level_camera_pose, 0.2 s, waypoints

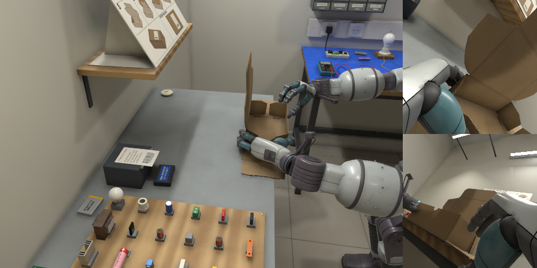R 344 647 1182, -69 47 -54, -37 -88 -29, 69, tips 21 13 153, 29 103 154, 5 103 154. L 214 626 939, 18 25 95, 98 -2 -18, 119, tips 20 23 146, 30 -141 147, 7 -138 150. Base. Camera 1467, -1 55 84, 100 1 0
R586662545431547446463412471069t500500500i500500500m500500500 L554657485518525595598498482119t500500500i500500500m500500500 B500500500

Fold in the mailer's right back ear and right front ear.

R586662546431547446462412471069 L554657485518524595598499482119t498495501i498507503m501504501
